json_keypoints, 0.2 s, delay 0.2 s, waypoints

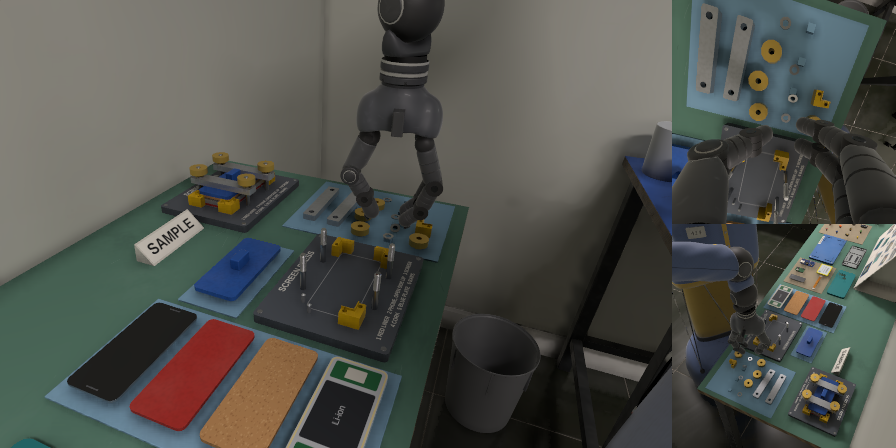R 562 -13 866, -1 0 -100, -63 -78 1, 29, tips 0 -26 177, 15 25 178, -15 25 178. Camera 114 341 1157, 75 -44 -50, -49 -87 4
{"arm": {"points": [562.7, -12.5, 985.8, 577.1, 6.3, 865.6, 546.5, -31.9, 866.0], "thumb": [0.0, -26.4, 176.8], "index": [15.2, 25.0, 178.3], "middle": [-15.2, 25.1, 178.2]}}

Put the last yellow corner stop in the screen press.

{"arm": {"points": [561.4, -69.5, 979.5, 563.2, -45.2, 859.5, 559.8, -94.1, 859.6], "thumb": [0.0, -26.0, 176.8], "index": [15.2, 24.3, 178.2], "middle": [-15.2, 24.4, 178.1]}}
